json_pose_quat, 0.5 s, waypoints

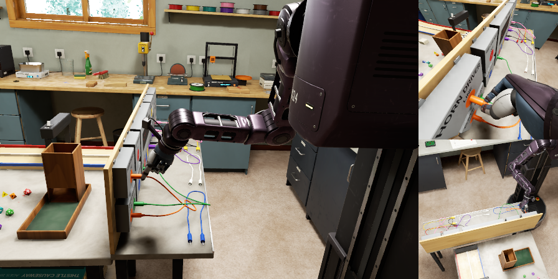R 395 -333 187, 53 30 -79, -2 -93 -36, 0, tips 11 33 104, 13 46 106, 6 38 53, -9 34 48, -18 34 43. Base. Camera 299 431 611, -10 -92 -38, -99 8 6
{"arm": {"position": [0.395, -0.333, 0.187], "rotation": [0.175, -0.945, 0.059, -0.270], "gripper": 0.000, "thumb": [0.011, 0.033, 0.104], "index": [0.013, 0.046, 0.106], "middle": [0.006, 0.038, 0.053], "ring": [-0.009, 0.034, 0.048], "little": [-0.018, 0.034, 0.043]}, "base": [0.000, 0.000, 0.000]}

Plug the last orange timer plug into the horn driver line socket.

{"arm": {"position": [0.395, -0.333, 0.188], "rotation": [0.177, -0.943, 0.054, -0.277], "thumb": [0.014, 0.047, 0.099], "index": [0.017, 0.026, 0.098], "ring": [-0.009, 0.035, 0.048], "little": [-0.018, 0.035, 0.043]}, "base": [0.001, 0.000, 0.002]}
